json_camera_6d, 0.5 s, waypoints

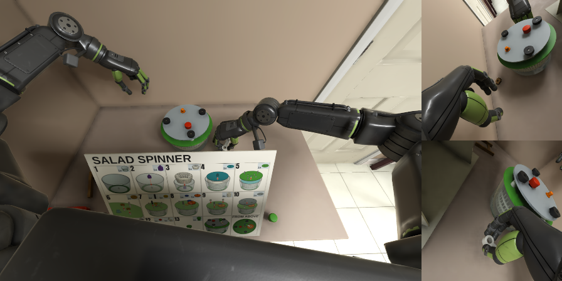R 54 26 603, 0 56 83, -99 -11 7, 14, tips 15 31 124, 24 60 125, 6 59 125, -10 41 57, -22 41 52. L -277 -186 574, 0 55 83, -98 18 -12, 34, tips 15 -22 124, 24 -72 125, 6 -72 125, -10 -40 66, -22 -39 60. Base. Head 9 56. Camera 561, 0 -56 -83
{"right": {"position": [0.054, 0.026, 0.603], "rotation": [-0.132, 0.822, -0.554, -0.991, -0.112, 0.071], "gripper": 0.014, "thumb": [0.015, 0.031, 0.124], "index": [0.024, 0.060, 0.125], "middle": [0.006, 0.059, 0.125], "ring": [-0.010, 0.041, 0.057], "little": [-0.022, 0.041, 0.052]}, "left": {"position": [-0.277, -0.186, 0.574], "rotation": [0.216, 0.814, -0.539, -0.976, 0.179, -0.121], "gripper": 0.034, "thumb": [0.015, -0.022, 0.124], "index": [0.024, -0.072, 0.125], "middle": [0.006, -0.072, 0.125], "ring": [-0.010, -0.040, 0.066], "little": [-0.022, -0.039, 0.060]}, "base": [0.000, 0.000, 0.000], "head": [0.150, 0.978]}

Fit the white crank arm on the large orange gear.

{"right": {"position": [0.075, -0.048, 0.528], "rotation": [-0.186, 0.816, -0.547, -0.982, -0.157, 0.101], "gripper": 0.000, "thumb": [0.016, 0.043, 0.121], "index": [0.022, 0.052, 0.123], "middle": [0.005, 0.054, 0.123], "ring": [-0.011, 0.043, 0.055], "little": [-0.021, 0.041, 0.051]}, "left": {"position": [-0.277, -0.186, 0.574], "rotation": [0.216, 0.814, -0.539, -0.976, 0.179, -0.121], "gripper": 0.034, "thumb": [0.015, -0.022, 0.125], "index": [0.024, -0.072, 0.125], "middle": [0.006, -0.072, 0.125], "ring": [-0.010, -0.040, 0.066], "little": [-0.021, -0.039, 0.060]}, "base": [0.000, 0.000, 0.000], "head": [0.150, 0.978]}
